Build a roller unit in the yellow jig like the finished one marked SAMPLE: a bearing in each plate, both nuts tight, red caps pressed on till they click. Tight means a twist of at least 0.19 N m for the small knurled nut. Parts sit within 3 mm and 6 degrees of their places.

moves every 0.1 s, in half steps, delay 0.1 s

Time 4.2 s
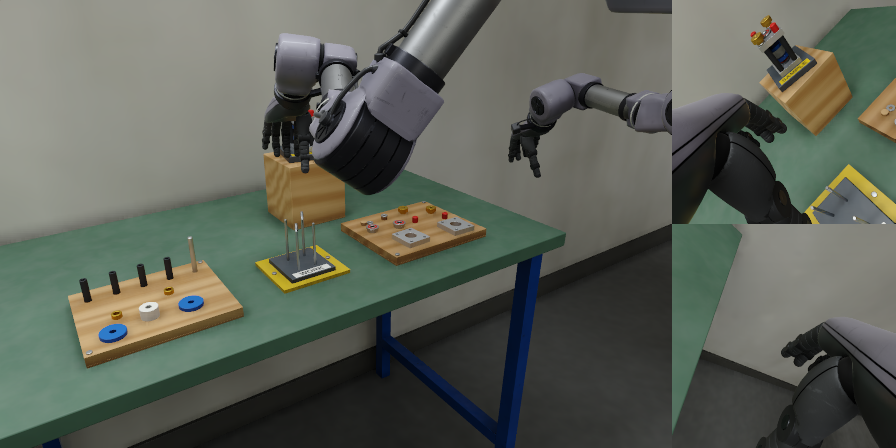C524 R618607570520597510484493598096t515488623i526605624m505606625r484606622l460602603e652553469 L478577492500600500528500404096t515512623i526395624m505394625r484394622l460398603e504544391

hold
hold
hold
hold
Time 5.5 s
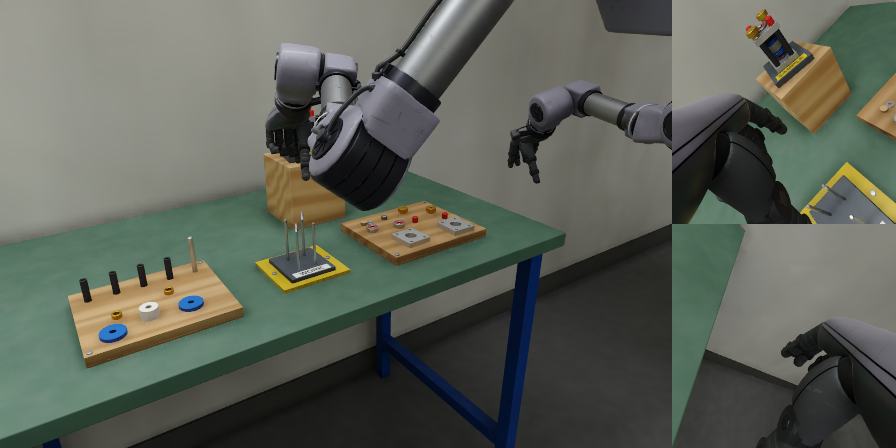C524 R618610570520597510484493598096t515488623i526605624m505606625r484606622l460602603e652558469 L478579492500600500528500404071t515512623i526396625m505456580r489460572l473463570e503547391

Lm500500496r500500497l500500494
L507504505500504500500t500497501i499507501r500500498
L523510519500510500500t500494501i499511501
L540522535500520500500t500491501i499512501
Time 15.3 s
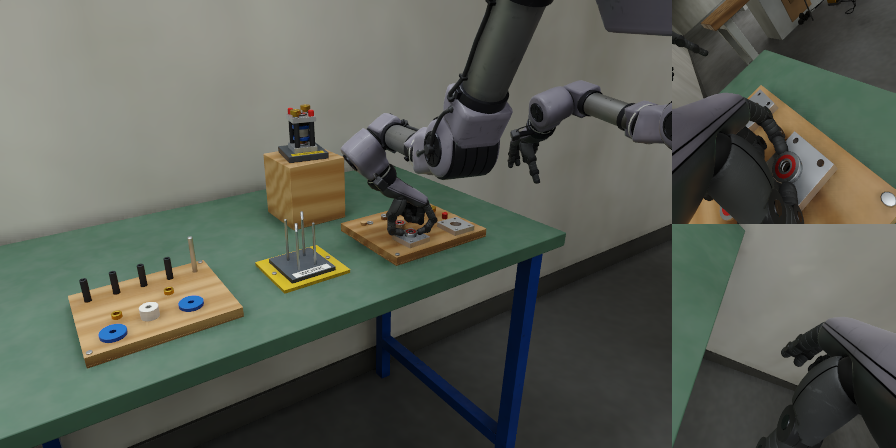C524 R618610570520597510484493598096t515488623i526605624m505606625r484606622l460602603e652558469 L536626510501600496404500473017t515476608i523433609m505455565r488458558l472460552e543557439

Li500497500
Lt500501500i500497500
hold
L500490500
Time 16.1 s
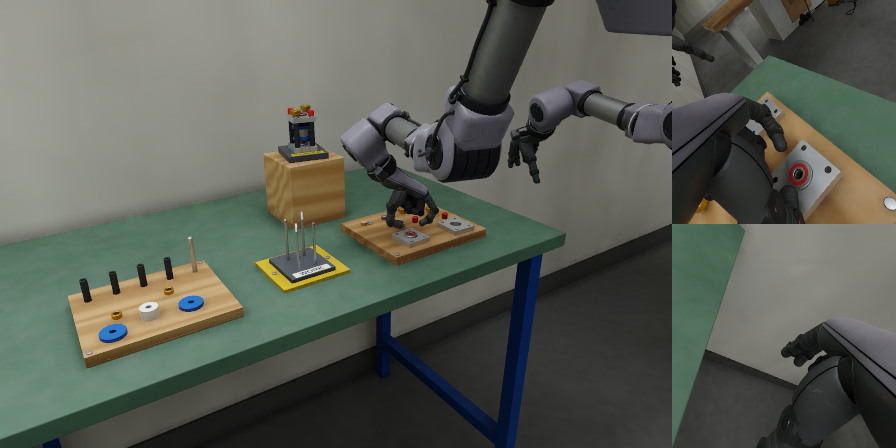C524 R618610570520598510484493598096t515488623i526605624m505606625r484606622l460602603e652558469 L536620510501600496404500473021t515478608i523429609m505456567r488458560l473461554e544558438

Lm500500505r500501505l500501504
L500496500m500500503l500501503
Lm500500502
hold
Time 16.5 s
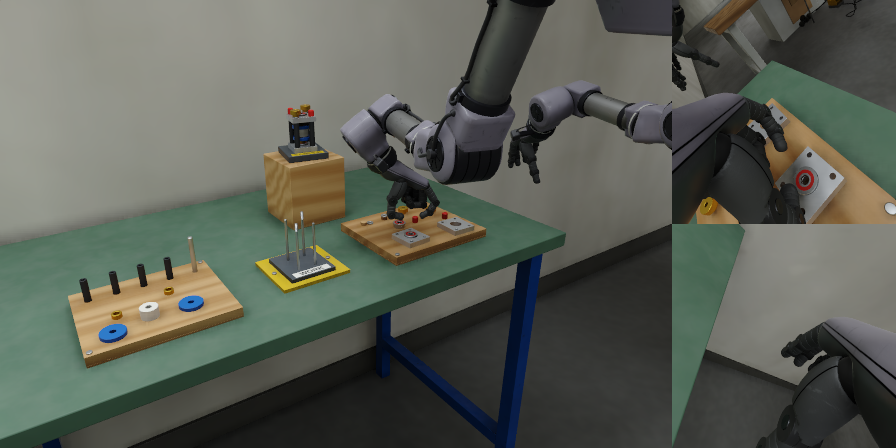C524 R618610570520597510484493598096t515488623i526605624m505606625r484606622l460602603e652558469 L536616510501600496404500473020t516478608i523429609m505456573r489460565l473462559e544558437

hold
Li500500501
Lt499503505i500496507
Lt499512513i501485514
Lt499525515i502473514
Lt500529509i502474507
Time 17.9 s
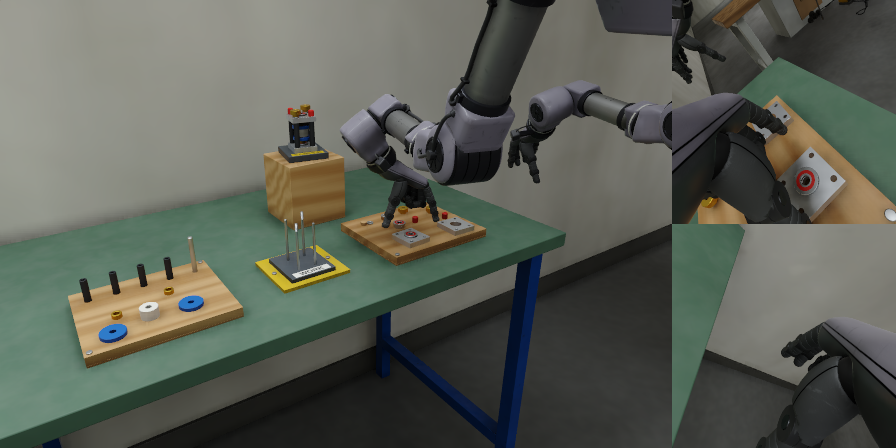C524 R618610570520597510484493598096t515488623i526605624m505606625r484606622l460602603e652558469 L536616510502600493407500463069t515511623i525399625m505457574r489460566l473463559e544558436

L496504499485432490500t500493501i500505500
L496504499483426487500t500495500i499505500
L495504496484428485500t500496500
L493504495486426482500t500499500i500499500
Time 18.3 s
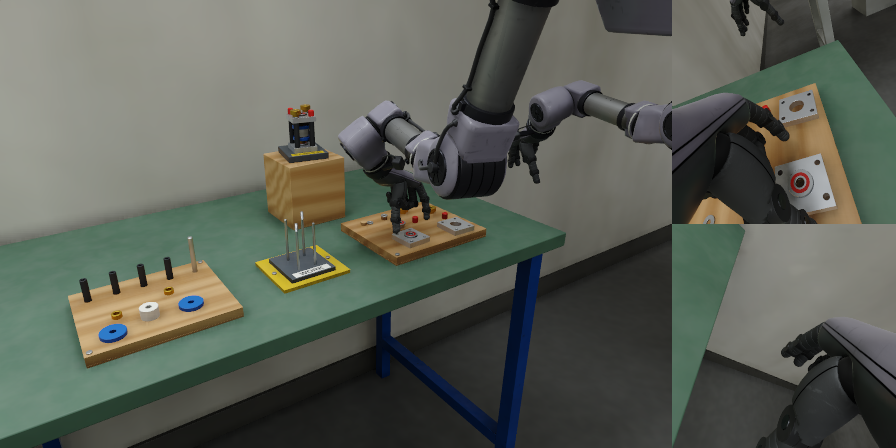C524 R618610570520598510484493598096t515488623i526605624m505606625r484606622l460602603e652558469 L536617510516598485436499423055t515502625i525407626m505457574r489460566l473463559e543561429

L493504495488426481500t500496500i500505500
L495504496493426480500t500499500i500501500
L496504494494426481500t500498500i500502500
L497506492498424478500t500501500i500498500
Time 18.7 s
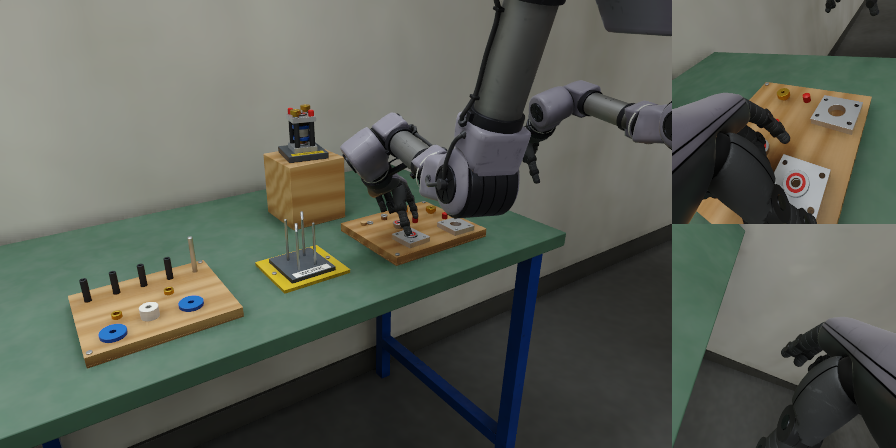C524 R618610570520598510484493598096t515488623i526605624m505606625r484606622l460602603e652558469 L535617509537593493486498401051t515499625i524409626m505457574r489460566l473463559e544564417

L497506492501426479500
L499506491503428480500
L499506491506430479500
L501506492506440483500
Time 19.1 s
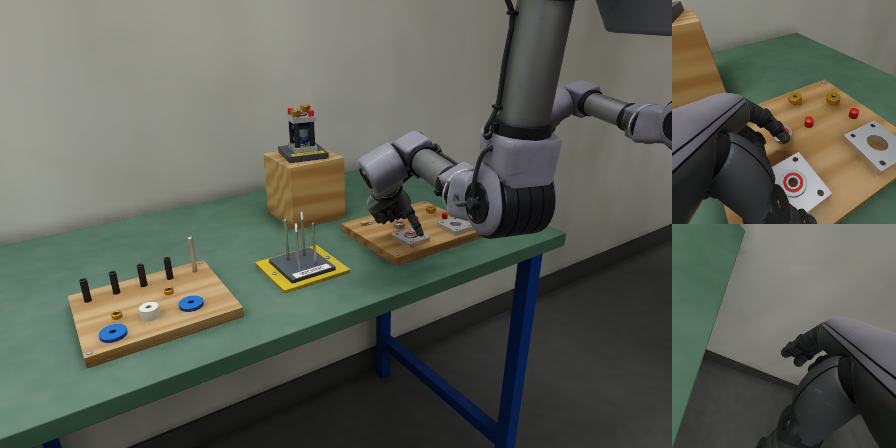C524 R618610570520598510484493598096t515488623i526605624m505606625r484606622l460602603e652558469 L535618508549585518540496408053t515500625i525408626m505457574r489460566l473463559e552566405

L500504494506454489500
L503504499504474495500
L502502501503490499500
hold
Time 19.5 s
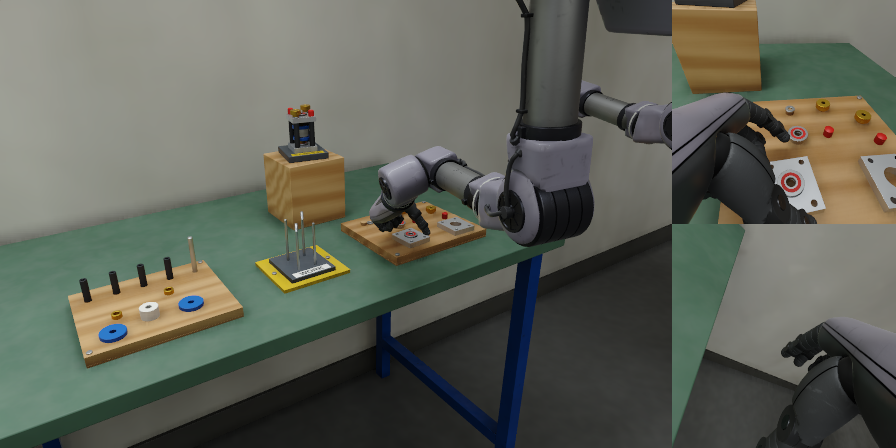C524 R618610570520597510484493598096t515488623i526605624m505606625r484606622l460602603e652558469 L535619508548581535563495423053t515500625i525408626m505457574r489460566l473463559e561566399

hold
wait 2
L501504498
L501508498498500499500
L500510500
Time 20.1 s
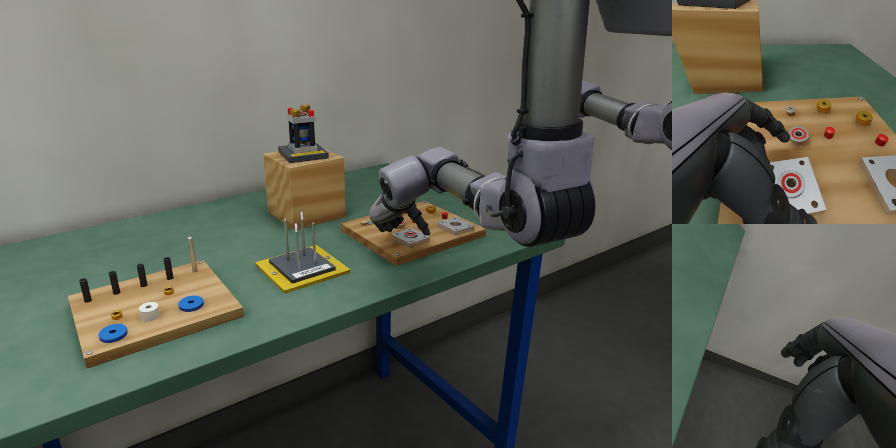C524 R618610570520597510484493598096t515488623i526605624m505606625r484606622l460602603e652558469 L535619508548581535564496423053t515500625i525408626m505457574r489460566l473463559e561566399

L499508502
L498510499500502500500
L499510497
L498510499
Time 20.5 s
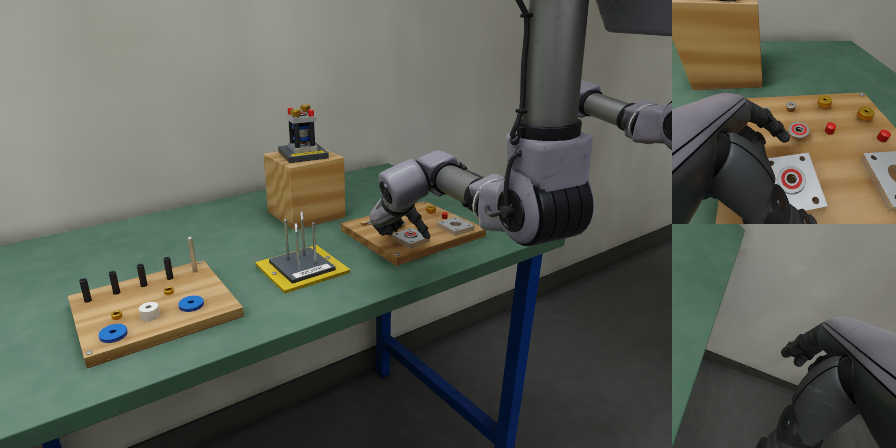C524 R618610570520597510484493598096t515488623i526605624m505606625r484606622l460602603e652558469 L535621508548581534563495423053t515500625i525408626m505457574r489460566l473463559e561566400

L500510500
L500510500
L500510500
L500510500
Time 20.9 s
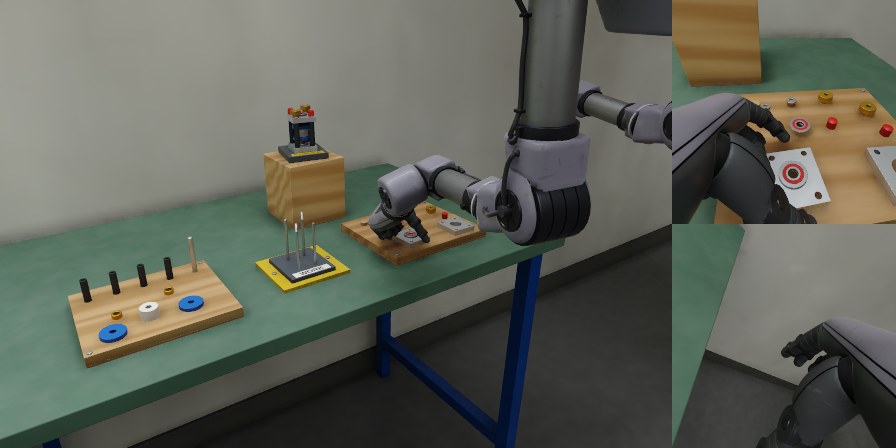C524 R618610570520597510484493598096t515488623i526605624m505606625r484606622l460602603e652558469 L534623508548581534563495423053t515500625i525408626m505457574r489460566l473463559e560566400

L500510500
L500510500
L500510500
L500508500
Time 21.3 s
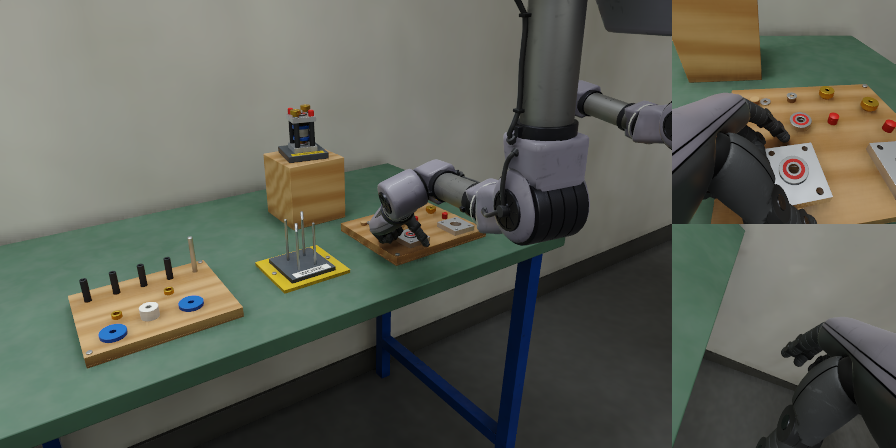C524 R618610570520597510484493598096t515488623i526605624m505606625r484606622l460602603e652558469 L535625508548581534563495423053t515500625i525408626m505457574r489460566l473463559e560566400

L500500500
Lt500496500i500503500
Lt500491501i499509501m500500497r500500498l500500498
Lt500487500i499513500r500500497
Li499512500m500500497r500500497l500500497
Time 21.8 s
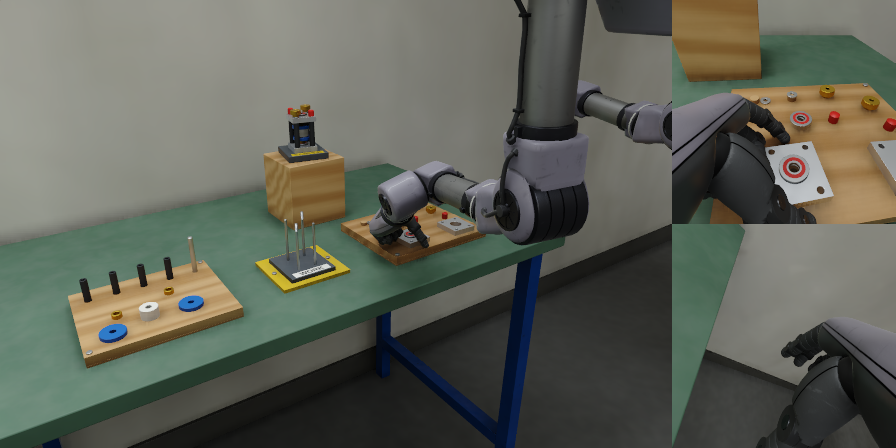C524 R618610570520597510484493598096t515488623i526605624m505606625r484606622l460602603e652558469 L534626508548581534563495423050t515498625i524411626m505457573r489460565l473463559e560566401

Lt501488500m500500497r500500497
Lt501490500i500505500m500500497r500500497l500500498
Lt501493500i500501500m500500497l500500498
Lt501486500i500507499m500500497r500499497l500500498
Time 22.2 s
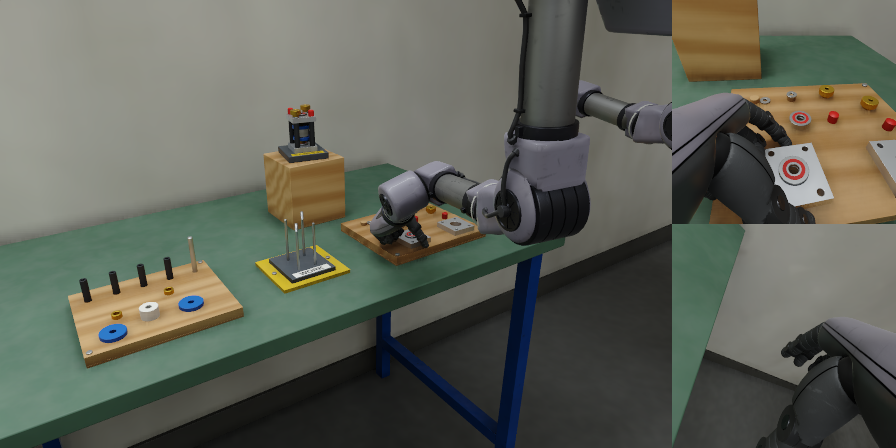C524 R618610570520597510484493598096t515488623i526605624m505606625r484606622l460602603e652558469 L535626507548581534563495423045t515497625i524418626m505456568r489460560l473463555e560566400

Lt501478499i499515498m500500497l500499498
L497496501t501477499m500500497r500499498l500499498
L497486503i499511499r500499498
L496474505499500502500t502471496i499518496m500499498l500499499
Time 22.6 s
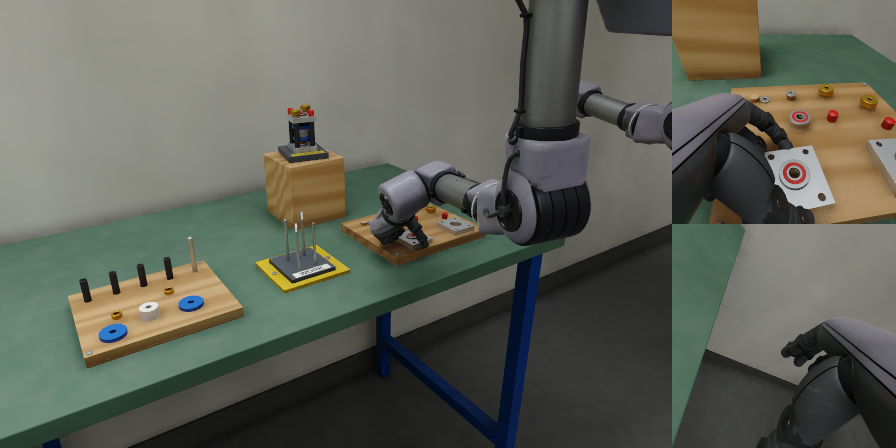C524 R618610570520597510484493598096t515488623i526605624m505606625r484606622l460602603e652558469 L535626507549581534563494423040t514495625i523423625m505456565r488458558l473462553e560566400

L496468505i498520496r500499499l500499499
L500480500t504476497i498524495m500499499r500499499
L501490498t505478497i498523495l500499499
hold
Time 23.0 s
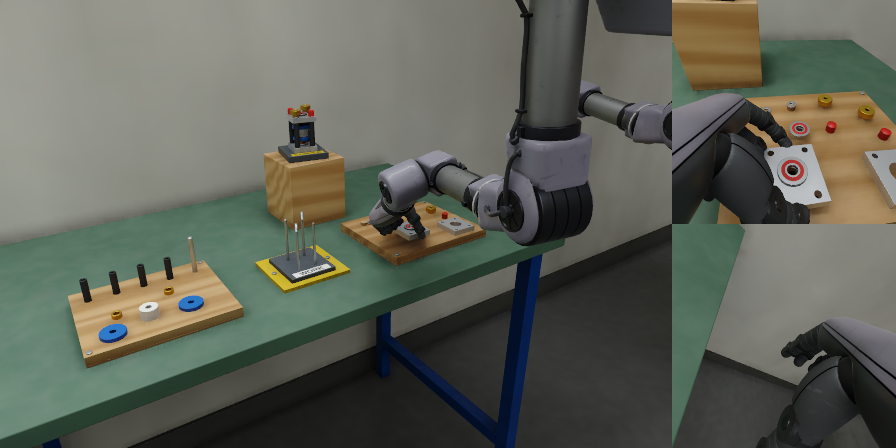C524 R618610570520597510484493598096t515488623i526605624m505606625r484606622l460602603e652558469 L534621507548581534563495423038t513490624i523420626m505455563r488457556l472461551e561566400

hold
L497496501
L481482495
L460464487
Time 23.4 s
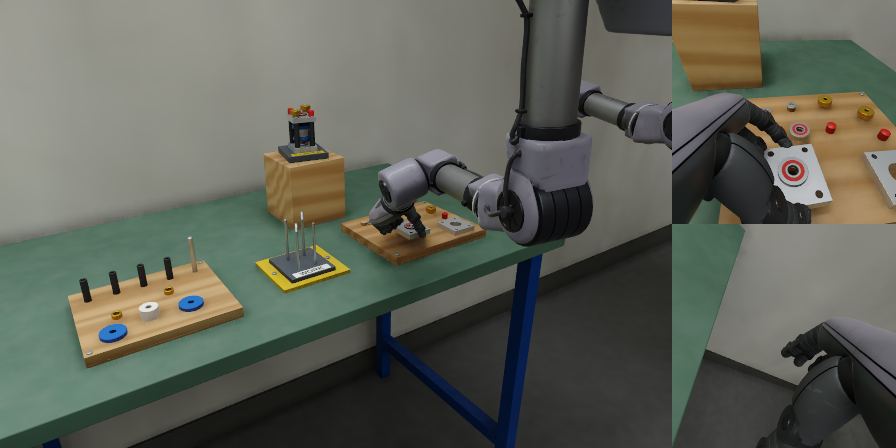C524 R618610570520597510484493598096t515488623i526605624m505606625r484606622l460602603e652558469 L534620507548581534563495423038t514491624i523421626m505455563r488457556l472460551e561566400

L435454475
L416450468501500498500
L406452466
L404454466
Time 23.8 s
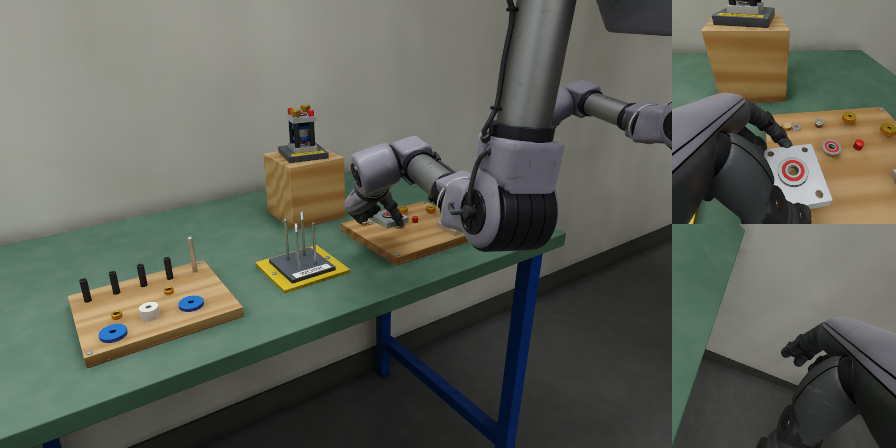C524 R618610570520597510484493598096t515488623i526605624m505606625r484606622l460602603e652558469 L519610502548581534563495423038t514491624i523421626m505455563r488457556l472460551e547565393

L404458466501502498500
L402460465t505476497i498523495
L402464465
L402468465
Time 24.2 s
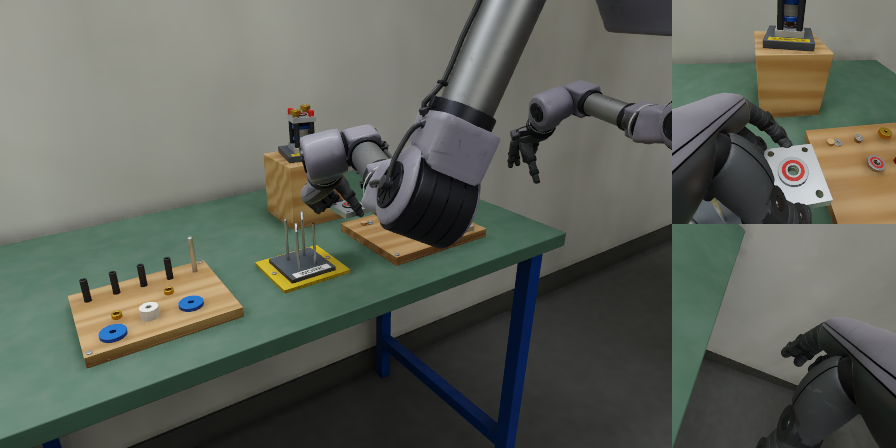C524 R618610570520598510484493598096t515488623i526605624m505606625r484606622l460602603e652558469 L498601494549580534563494422038t514491624i523421626m505455563r488457556l472460551e521556383

L398474464
L400480464
L418498469
L436514476
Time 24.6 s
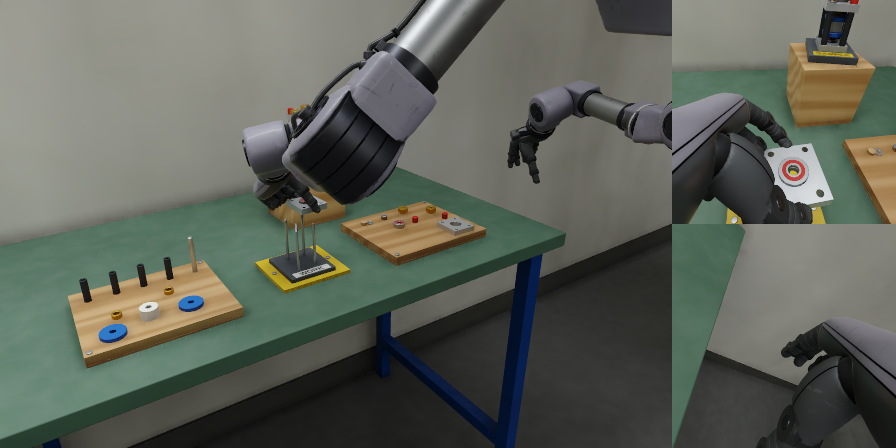C524 R618610570520598510484493598096t515488623i526605624m505606625r484606622l460602603e652558469 L477596486549580534562494422038t515491624i523421626m505455563r488457556l472460551e499539376

L463516486
L482506495500500500500
L494502500
hold
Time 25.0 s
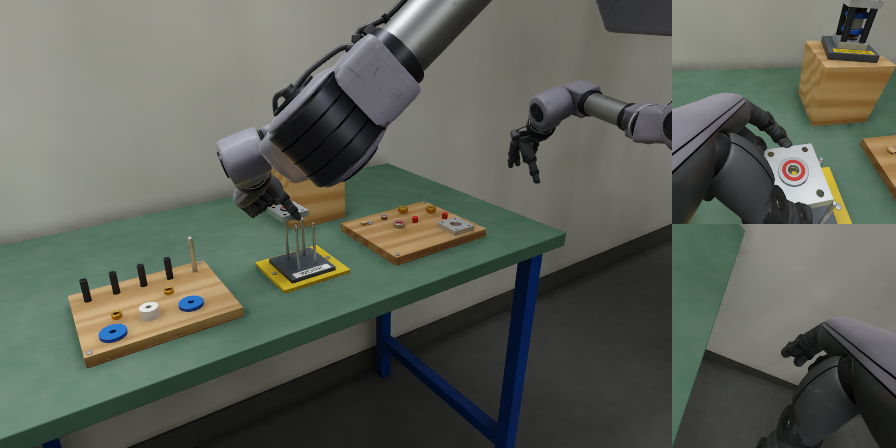C524 R618610570520597510484493598096t515488623i526605624m505606625r484606622l460602603e652558469 L470599484550580534562494422038t515491624i523421626m505455563r488457556l472460551e494535377

hold
hold
L504500501
L507500503500502500500
L509500505
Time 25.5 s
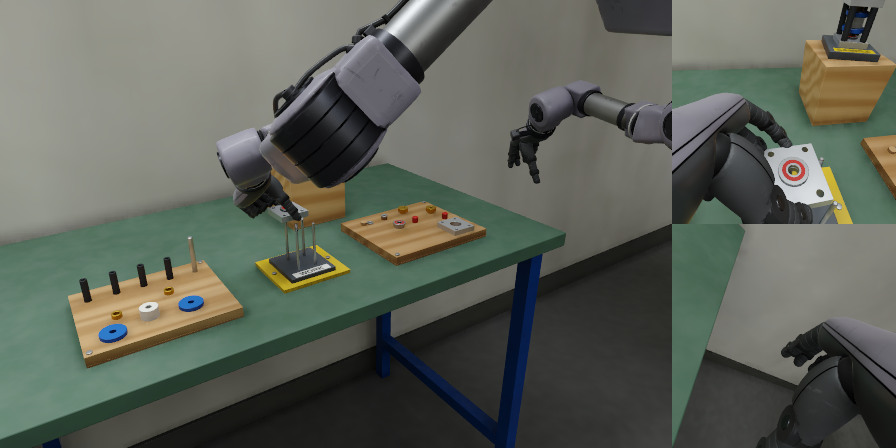C524 R618610570520597510484493598096t515488623i526605624m505606625r484606622l460602603e652558469 L470599484550580534562494422038t515491624i523421626m505455563r488457556l472460551e495535377

L509500505500502500500
L511502506
L511502506500502500500
L511502506
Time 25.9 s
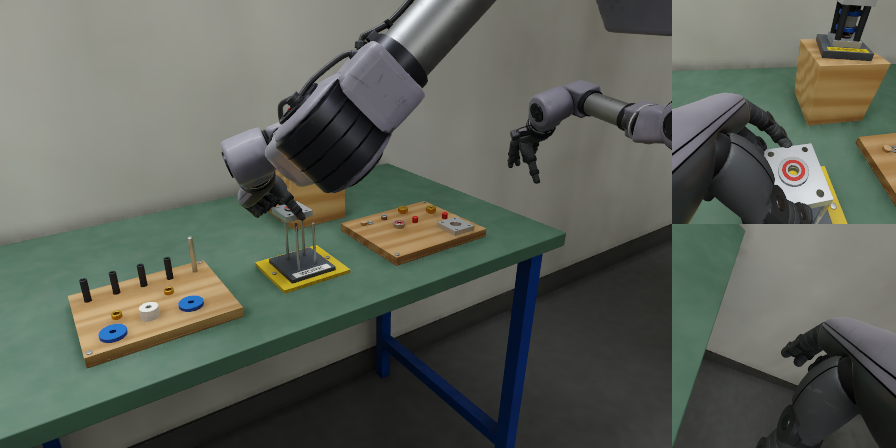C524 R618610570520597510484493598096t515488623i526605624m505606625r484606622l460602603e652558469 L472599485550580533561494421038t515491624i523421626m505455563r488457556l472460551e496537378

L509502505499502502500
L509502505
L509502505500502500500
L507504505
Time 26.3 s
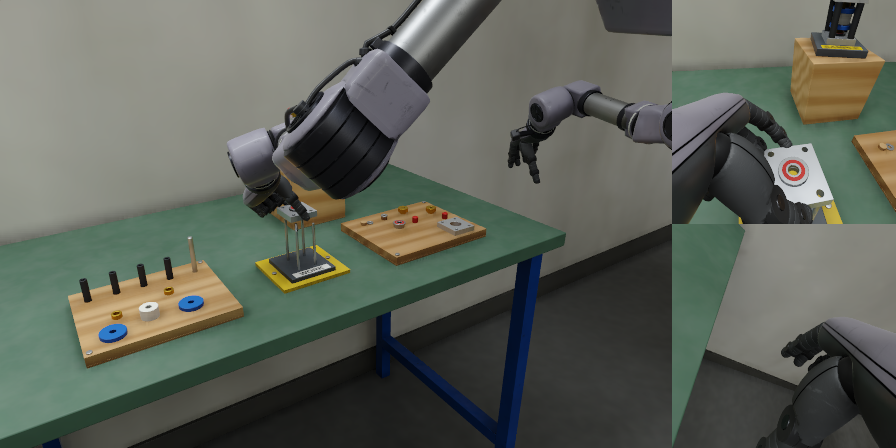C524 R618610570520597510484493598096t515488623i526605624m505606625r484606622l460602603e652558469 L474600486550581532560495420038t515491624i523421626m505455563r488457556l472460551e497539378

L503508503
L502510501
L502510501
L500510500
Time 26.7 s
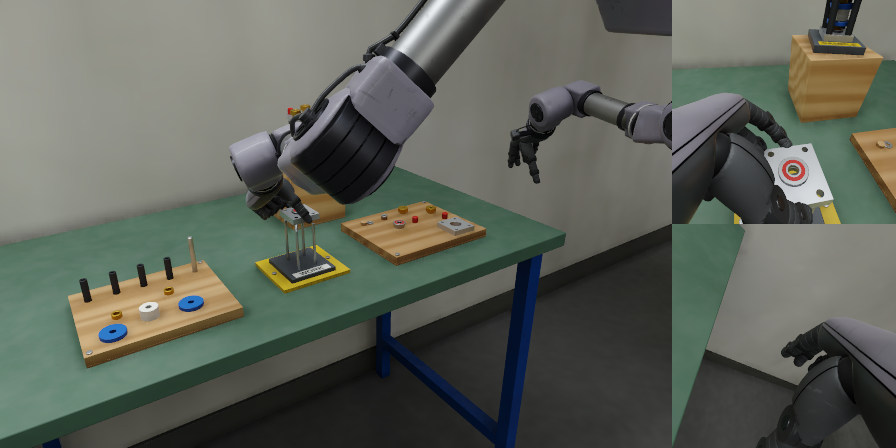C524 R618610570520597510484493598096t515488623i526605624m505606625r484606622l460602603e652558469 L475602487550580532560494420038t515491624i523421626m505455563r488457556l472460551e499541380

L500512500
L500512500i498522495
L500512500
L500508500
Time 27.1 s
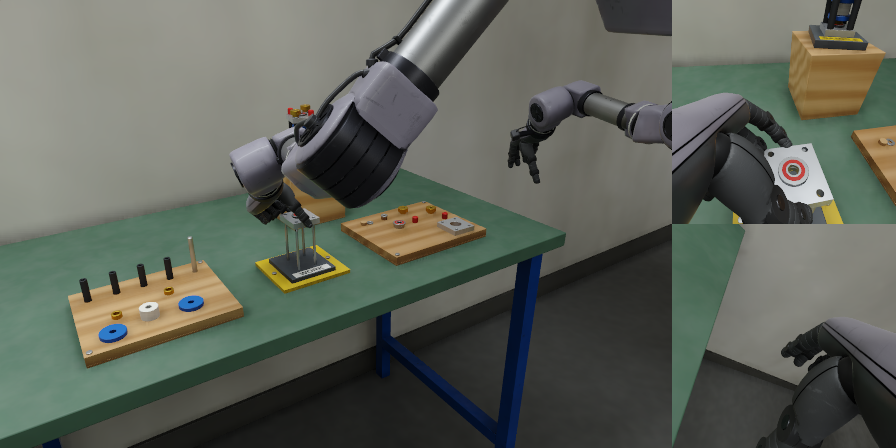C524 R618610570520597510484493598096t515488623i526605624m505606625r484606622l460602603e652558469 L475604487550580532560494420038t515491624i523421626m505455563r488457556l472460551e500542381

hold
hold
L500520500
L498540499501500503500
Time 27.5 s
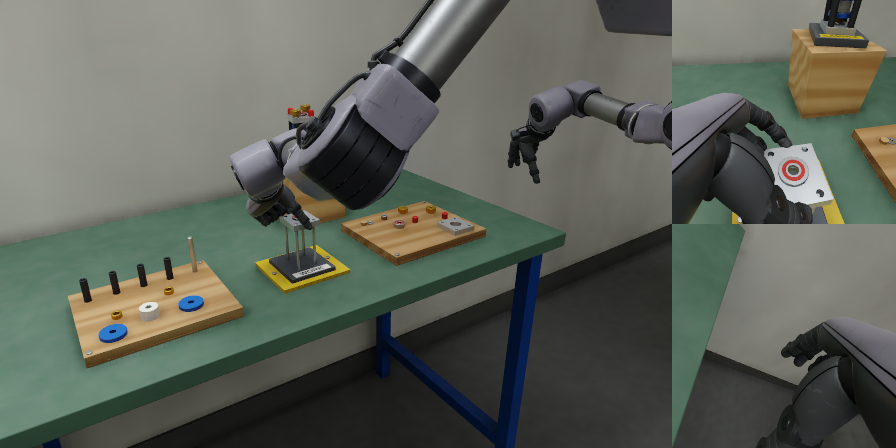C524 R618610570520597510484493598096t515488623i526605624m505606625r484606622l460602603e652558469 L475605487550580532560495420038t515491624i523421625m505455563r488457556l472460551e501543381

L498550499
L498552499
L500556500
L500556500
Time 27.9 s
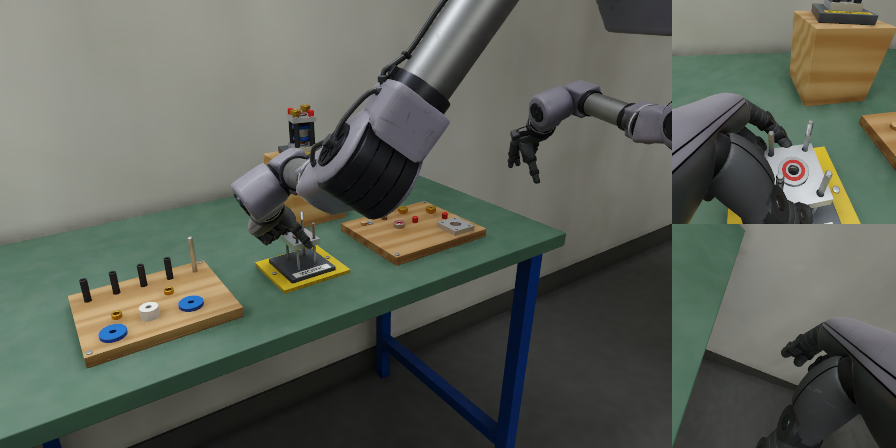C524 R618610570520597510484493598096t515488623i526605624m505606625r484606622l460602603e652558469 L475617487549581532560496420038t515491624i523421625m505455563r488457556l472460551e505548385

L500550500
L500538500
L498522499
hold
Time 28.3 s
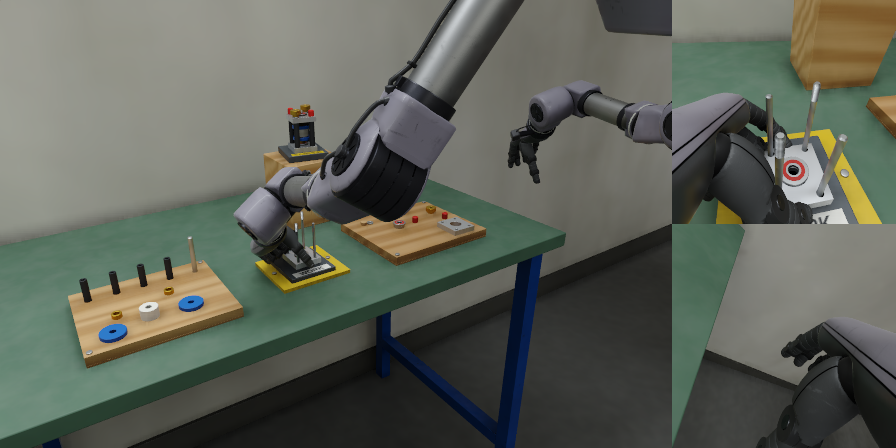C524 R618610570520597510484493598096t515488623i526605624m505606625r484606622l460602603e652558469 L475626487549581532560496420038t515491624i523421625m505455563r488457556l472460551e509551392

Li498523495
L500500500
Lt502482498i498517497
Lt501494500i500506500
Lt500501500i500499500
hold
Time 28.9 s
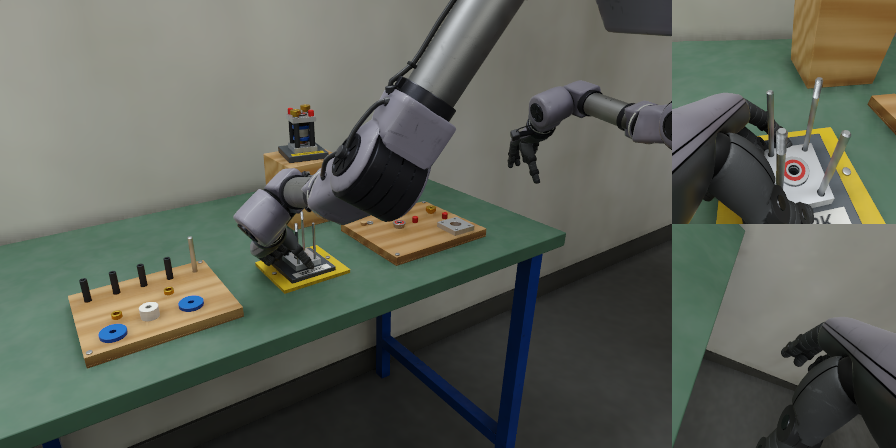C524 R618610570520597510484493598096t515488623i526605624m505606625r484606622l460602603e652558469 L475627487549581532560495420039t516492624i523420626m505455563r488457556l472460551e509552392

Lt500501500
Li500499500
Lt500503500i500498500
Lt500506500i501492500m500501503r500501503l500501502
Lt500505500i501494500m500501507r500502506l501502505
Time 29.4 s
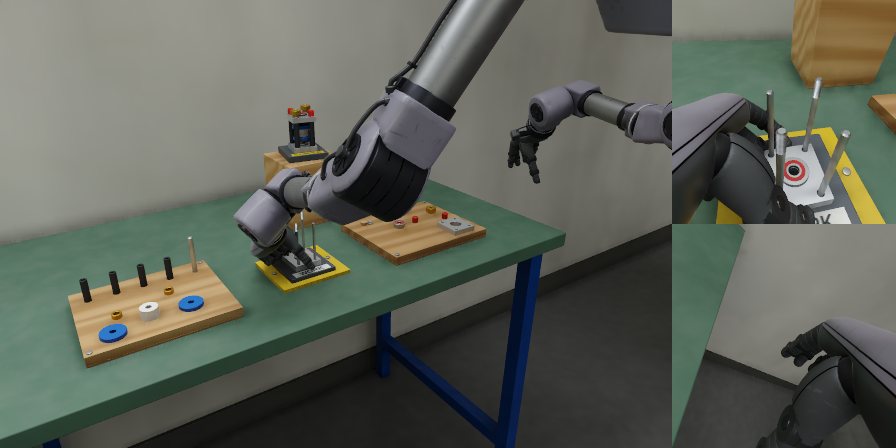C524 R618610570520597510484493598096t515488623i526605624m505606625r484606622l460602603e652558469 L475627487549581532560496420043t516494624i524417626m505455563r488457556l472460551e509552392

Lt499501500m500502507r500503507l501502506
L500498500t499498500m500500506r500502506l500501505
L500482500m500500504r500501504l500500503
L500460500m500499503l500500502
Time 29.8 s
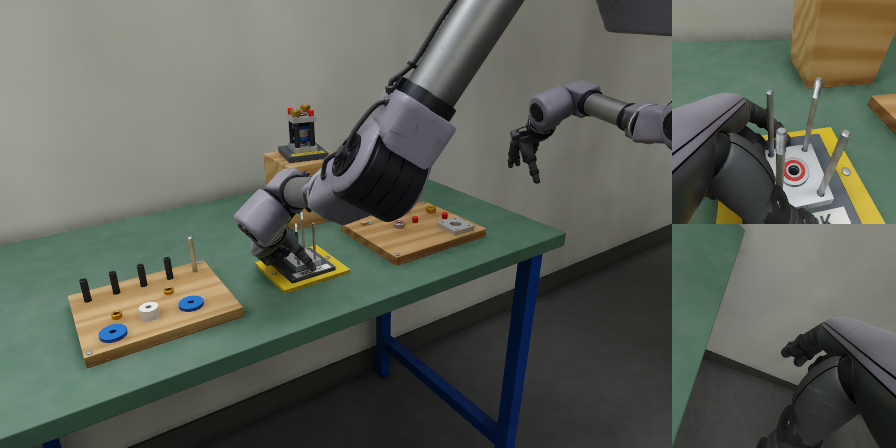C524 R618610570520597510484493598096t515488623i526605624m505606625r484606622l460602603e652558469 L475626487549581532560496420048t515498624i524412626m505457571r489460563l473462557e509552392

L498438499m500500502
L500422500r500500501
L502414501
L502414501
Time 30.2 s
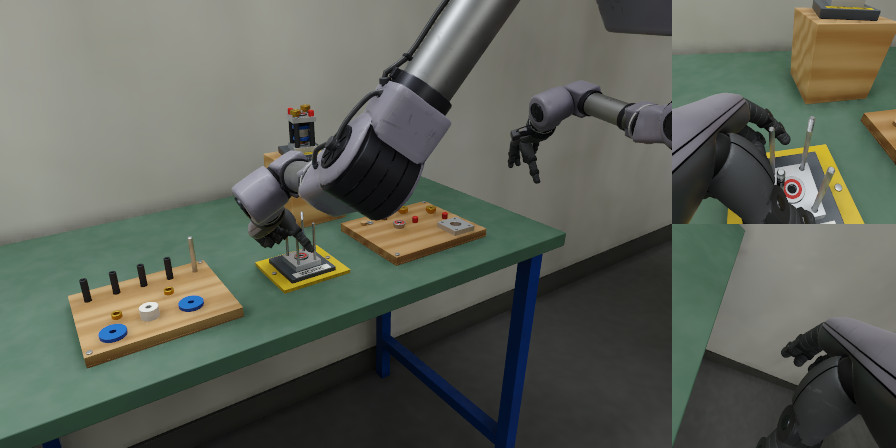C524 R618610570520598510484493598096t515488623i526605624m505606625r484606622l460602603e652558469 L475614487549581532560496420048t515496624i524412626m505457574r489460565l473462559e505547385

L500424500
L500438500
L502466501
L502490501
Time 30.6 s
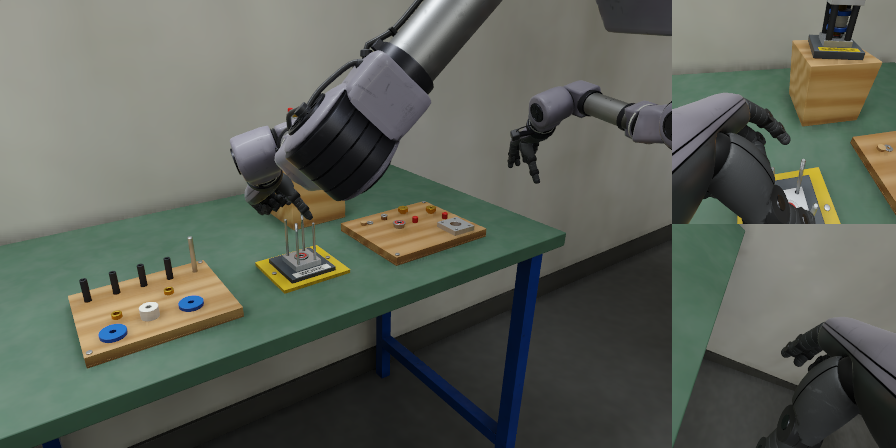C524 R618610570520598510484493598096t515488623i526605624m505606625r484606622l460602603e652558469 L475598487549581532560496420047t515496624i524412626m505457574r489460566l473462559e497538378

hold
hold
hold
hold
Li500499500m500500501
